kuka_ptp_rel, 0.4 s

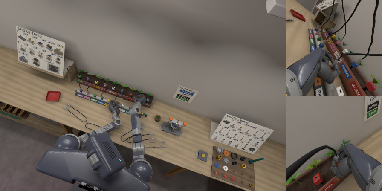R joints -12 43 -16 47 -36 -34 118, 755 -23 112, 66 51 -55, 64 -76 6, 0, tips 18 40 105, 20 50 108, 6 45 63, -11 43 56, -22 42 51. L joints 3 26 -47 56 112 66 4, 649 151 65, 97 -9 -21, -10 -99 -4, 0, tips 26 -38 105, 18 -60 108, 7 -45 62, -10 -43 55, -22 -42 51. Torso joints 568. Base. Camera -73 -116 1471, 53 3 -85, 29 -94 15

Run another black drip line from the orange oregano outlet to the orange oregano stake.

R: PTP_REL {A1 0.02, A2 -0.29, A3 -0.02, A4 0.56, A5 0.01, A6 -0.19, A7 -0.11}
L: PTP_REL {A1 0.85, A2 -0.61, A3 -0.09, A4 1.85, A5 -0.32, A6 -0.14, A7 -1.21}
L: GRIP(12.1)
L: SET_thumb({thumb_x -3.1, thumb_y 12.4, thumb_z 3.3})
L: SET_index({index_x -1.5, index_y -9.4, index_z 1.0})
L: SET_middle({middle_x 0.0, middle_y 1.0, middle_z 3.9})
L: SET_ring({ring_x 0.1, ring_y 1.5, ring_z 3.3})
L: SET_little({little_x -0.5, little_y 1.0, little_z 1.7})
